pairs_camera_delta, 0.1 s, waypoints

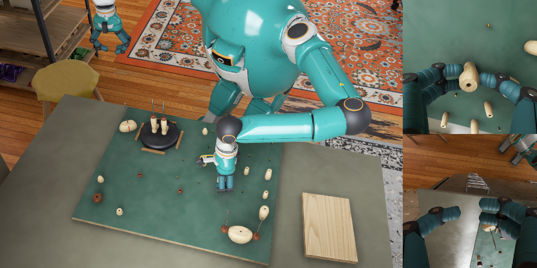R -302 -280 1291, -5 66 75, 100 7 1, 24, tips 0 -21 130, 12 20 130, -12 20 131. L 60 144 1142, -5 66 75, -13 -75 65, 18, tips 0 19 129, 12 -16 131, -12 -16 131. Base. Camera 990, 5 -66 -75

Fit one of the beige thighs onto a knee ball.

R: position x=+0 y=+0 z=+0 grip=+1 thumb thumb_x=+0 thumb_y=-1 thumb_z=+0 index index_x=+0 index_y=+0 index_z=+0 middle middle_x=+0 middle_y=+1 middle_z=+0 | L: position x=-1 y=-12 z=-12 rotation rx=+0.2 ry=+0.0 rz=+0.3 grip=-14 thumb thumb_x=+0 thumb_y=-2 thumb_z=-1 index index_x=+0 index_y=+3 index_z=-1 middle middle_x=+0 middle_y=+2 middle_z=-1 | base forward=+0 left=-1 turn_left=+0.0
